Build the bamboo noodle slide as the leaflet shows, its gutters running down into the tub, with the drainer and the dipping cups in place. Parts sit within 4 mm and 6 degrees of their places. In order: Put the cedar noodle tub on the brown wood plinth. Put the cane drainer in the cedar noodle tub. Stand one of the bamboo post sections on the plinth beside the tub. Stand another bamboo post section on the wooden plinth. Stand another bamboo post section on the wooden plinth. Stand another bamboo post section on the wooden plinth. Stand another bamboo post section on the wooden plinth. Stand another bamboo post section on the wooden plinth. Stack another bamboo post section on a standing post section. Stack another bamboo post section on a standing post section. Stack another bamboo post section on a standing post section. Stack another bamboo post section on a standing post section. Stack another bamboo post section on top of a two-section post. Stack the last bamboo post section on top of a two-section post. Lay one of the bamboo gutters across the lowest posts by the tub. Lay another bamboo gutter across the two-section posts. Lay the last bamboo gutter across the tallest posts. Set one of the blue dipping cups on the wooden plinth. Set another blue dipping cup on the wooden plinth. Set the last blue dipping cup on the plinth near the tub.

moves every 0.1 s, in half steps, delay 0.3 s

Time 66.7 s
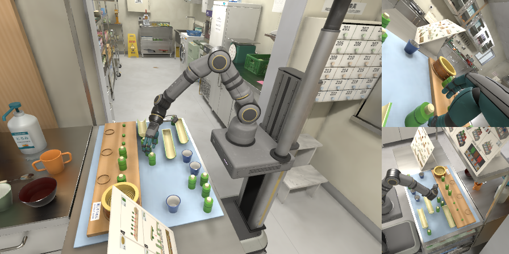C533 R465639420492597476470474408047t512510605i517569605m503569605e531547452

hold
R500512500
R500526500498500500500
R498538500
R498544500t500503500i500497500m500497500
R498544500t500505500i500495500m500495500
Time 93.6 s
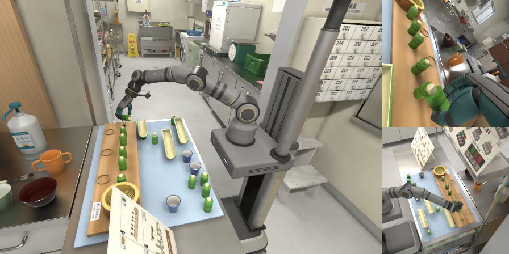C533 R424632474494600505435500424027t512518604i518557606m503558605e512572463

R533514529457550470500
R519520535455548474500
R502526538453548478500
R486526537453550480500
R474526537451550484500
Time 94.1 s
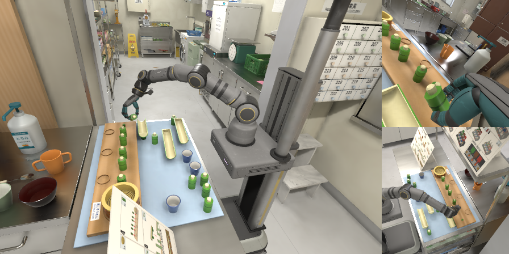C533 R432633477513596477413500451027t512518604i518557606m503558605e513570465

R469524533450550488500
R467522531450550492500
R465520529448550496500
R465520527448550498500
R463520526448550502500
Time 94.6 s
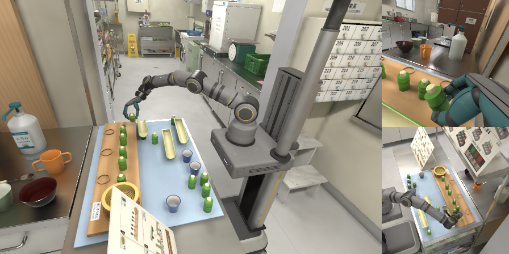C533 R429638482511582443402500482027t512518604i518557606m503558605e512580474

R463520522450550504500
R465518521454548508500
R469518517458544508500
R475516513466536509500
R482514509474528509500
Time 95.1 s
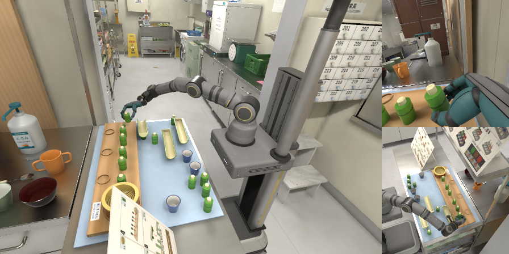C533 R421641487488557419401500515027t512518604i518557606m503558605e513588480

R490510506484520505500
hold
R498502500496504502500
hold
hold
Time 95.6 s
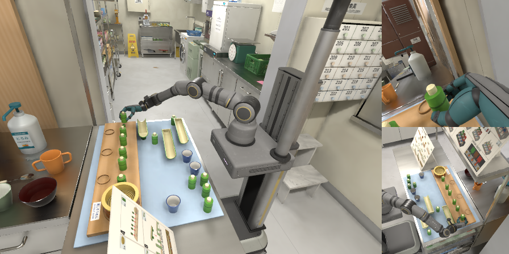C533 R416643489467539414407500536027t512518604i518557606m503558605e514590483

R500498500500500500500
R500500500
R498510498498500500500
R496522496496500500500
R496528496
R496526496
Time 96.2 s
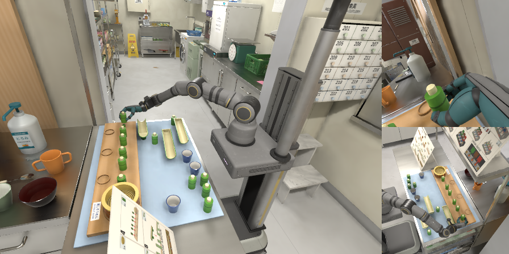C533 R416643489466538414407500537027t512518604i518557606m503558605e514590483

R498524498
R500522500
R500520500
R500516500t503515497
hold
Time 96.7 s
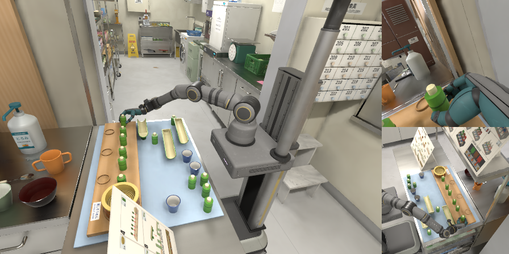C533 R415648488466536413407501536027t512518604i518557606m503558605e513595483

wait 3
Rt501507499i500495499m500498500
Rt499500500i500499500m500499500
Rt500499500i500501500m500501500
Rt500499500i500502500m500502500
Rt500498500i500502500m500503500
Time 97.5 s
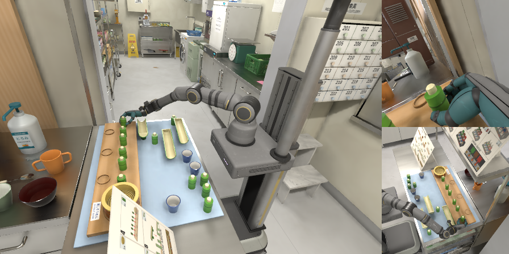C533 R415651488466536413407501537029t513517605i518558606m503559606e513598483

Rt500497500i500503500m500503500
Rt500492500i500509500m500508500
R500498500t500494500
hold
Rt500499500
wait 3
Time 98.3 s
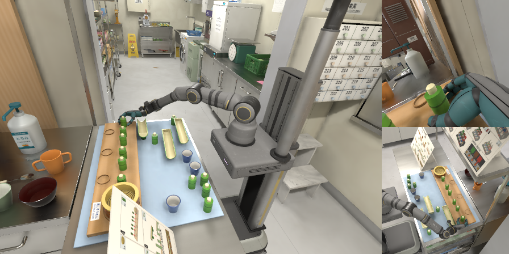C533 R415651488466536413407501536046t513510605i518568606m503568606e513598483

hold
R500478500t500499500i500501500m500501500
R500456500
R504426500504498498500
R512408502510494498500
R530398507520486497500e520402493
R550400512532478495500
R569418519540474496500
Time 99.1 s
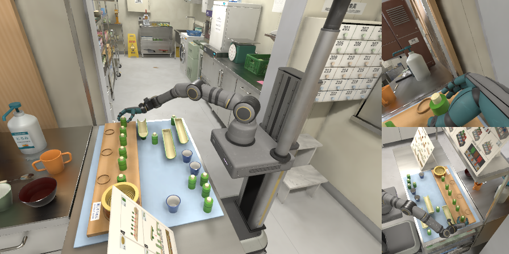C533 R416644488467537413407501536048t513509605i518569606m503569606e513593483

R581438521546470498500
R591460524548468500500
R595476524548468502500
R599490524548468504500
R601498524548468506500
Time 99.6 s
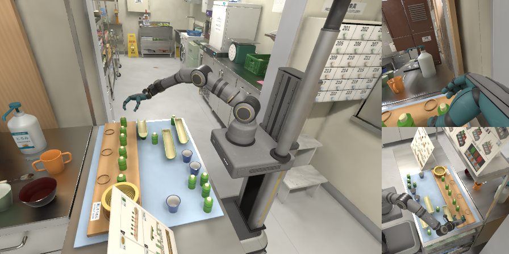C533 R427628491479557420403496522048t513509605i518569606m503569606e518574481

R601506524548468510500
R601512524546466512500
R599518524545466514500
R599520524545466516500
R599524524545468518500
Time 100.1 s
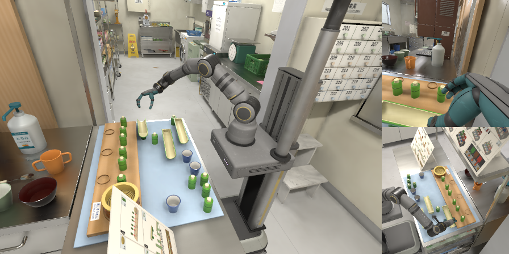C533 R446627497491579440401488500048t513509605i518569606m503569606e525561478

R599526522543468520500
R599530522541468522500
R597530522539468524500
R589530520537472524500
R581530517533474521500
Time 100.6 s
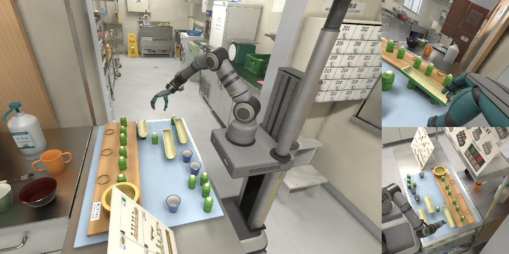C533 R466632502491593464406480474048t513509605i518569606m503569606e532553476

R565528515527478519500
R550526512519482515500
R530518507512488510500
hold
hold
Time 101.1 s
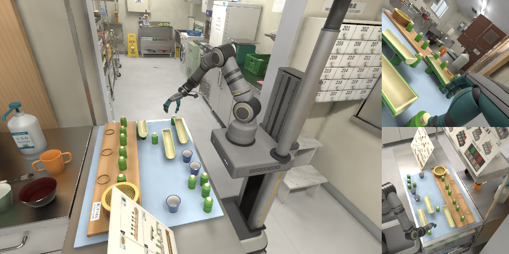C533 R482638506481597483416475453048t513509605i518569606m503569606e538548477

hold
R500500500
hold
R500502500
R498510500e502504508
R496522500
R496536500
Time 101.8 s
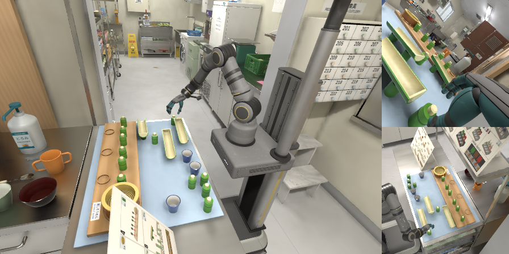C533 R484640507478597486418474448048t513509605i518569606m503569606e539549478

R498544500t500502500i500498500m500497500
R498544500t500505500i500496500m500495500
R498538500m500495500
R498528500t500505500i500494500m500494500
R500520500t500504500i500493500m500494500
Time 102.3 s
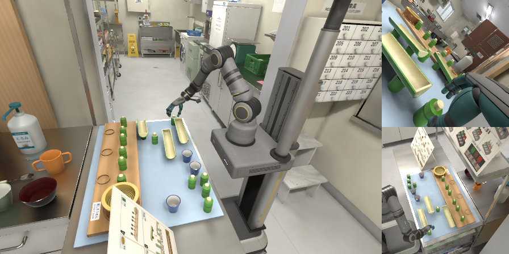C533 R484645507478597486418474448046t513510605i518568606m503568606e538551480

Rt500504500i500493500m500494500
Rt500504500i500493500m500494500
Rt500505500i500492500m500494500
Rt500500499i500497499m500494499
Rt500502500i500495499m500499500
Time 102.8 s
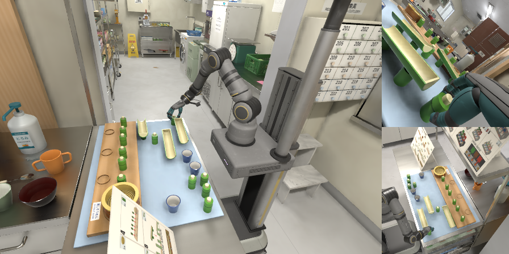C533 R484650507478597486418474448031t513516605i518560606m503559606e536554482

Rt500508499i499493498m501498499
R498498500t501514498i499490498m501498499
R486486495t501517496i499489497m500496498
R468472491502502498500
R441458482502504498500
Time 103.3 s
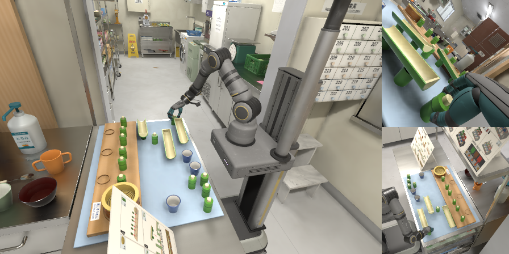C533 R484650507478597486418474448027t513517605i518557606m503555606e536554483

R417450475502506498500t501515497i500488497
R393448468500510500500
R377448465500512500500
R368450460500514498500
R364450458502516498500
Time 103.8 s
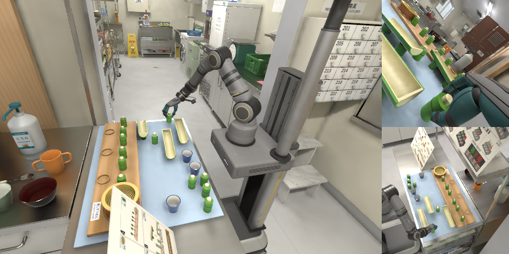C533 R475644505479597487417475450026t512518605i518556606m503555605e535552479

R362452456502516498500
R360454458502516500500
R360458458502516500500t503516496
R360460458502516500500
R368464460502516500500
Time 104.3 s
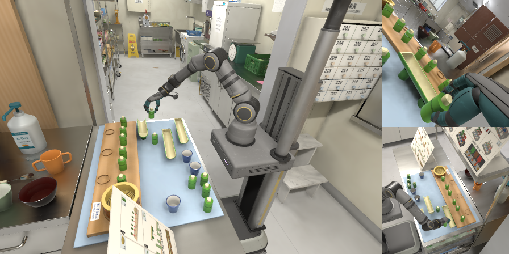C533 R450634498479597490412477458025t512517605i519556606m503554605e530552472

R379470463502514500500
R399478470500512500500
R421488477
R451496484500506500500
hold
